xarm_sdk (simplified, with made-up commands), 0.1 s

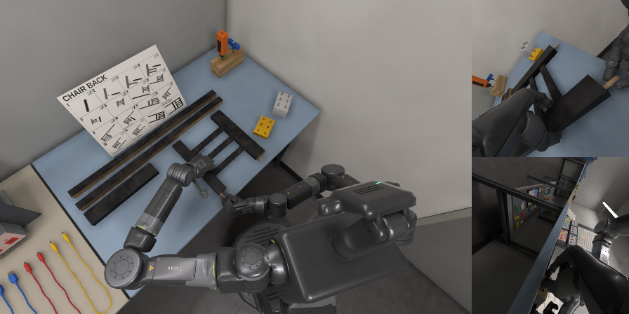R 318 226 13, 81 48 -34, -51 86 0, 0, tips 15 38 124, 16 57 125, 7 44 68, -10 41 61, -21 40 55. L 449 286 17, 15 8 -98, -50 87 0, 39, tips 15 -19 124, 24 -73 125, 7 -73 125, -10 -43 56, -22 -41 51. Base. Camera 86 305 930, 39 -17 -90, -26 -96 7
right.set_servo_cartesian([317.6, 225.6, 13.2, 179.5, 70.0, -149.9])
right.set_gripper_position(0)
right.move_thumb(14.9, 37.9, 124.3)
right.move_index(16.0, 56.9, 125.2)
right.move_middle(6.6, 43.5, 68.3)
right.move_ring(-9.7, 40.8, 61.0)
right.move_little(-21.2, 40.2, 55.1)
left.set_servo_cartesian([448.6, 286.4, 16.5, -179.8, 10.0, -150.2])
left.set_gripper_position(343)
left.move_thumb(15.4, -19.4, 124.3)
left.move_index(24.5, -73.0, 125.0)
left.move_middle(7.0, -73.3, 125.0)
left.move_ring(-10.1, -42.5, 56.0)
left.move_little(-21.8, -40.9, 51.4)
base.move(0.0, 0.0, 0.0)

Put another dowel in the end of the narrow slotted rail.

right.set_servo_cartesian([319.5, 226.3, 13.5, 179.5, 70.0, -149.9])
right.move_thumb(15.1, 44.5, 122.3)
right.move_index(17.0, 51.4, 123.7)
right.move_middle(6.6, 44.1, 66.7)
right.move_ring(-9.7, 41.8, 59.0)
right.move_little(-21.3, 40.7, 53.5)
left.set_servo_cartesian([448.3, 286.2, 16.5, -179.9, 10.0, -150.3])
left.set_gripper_position(212)
left.move_thumb(18.2, -51.0, 114.3)
left.move_index(22.5, -56.2, 121.0)
left.move_middle(6.1, -57.3, 119.9)
left.move_ring(-10.1, -43.2, 55.8)
left.move_little(-21.4, -41.0, 51.2)
